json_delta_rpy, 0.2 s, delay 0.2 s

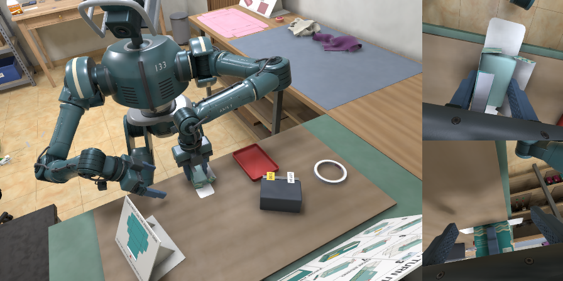R 412 -20 45, -15 65 -75, -98 -22 0, 110. L 402 107 32, 1 0 -100, -21 98 0, 45. Base. Camera 1005 97 693, -74 9 -66, 20 98 -9

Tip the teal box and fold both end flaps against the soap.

{"left": {"position": {"x": -0.2, "y": -2.0, "z": 7.4}, "rotation": {"roll": -9.6, "pitch": -2.4, "yaw": 0.2}, "grip": 0.33}}
